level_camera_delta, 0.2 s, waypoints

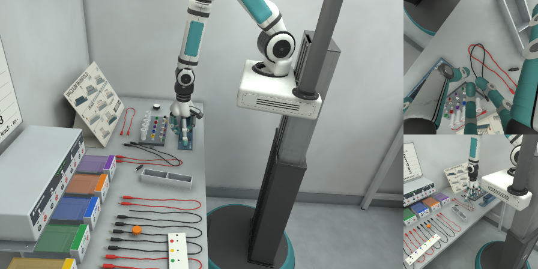R -26 677 1088, 0 100 0, -99 0 14, 16, tips 0 -16 147, 113 -37 129, 10 13 147, -9 13 146, -113 -37 129. Base. Camera 843, 5 53 84, 100 -9 0

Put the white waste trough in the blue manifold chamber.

R493513476500500502501t500500500i500500500m500499501r500500501l500500500 B500500500
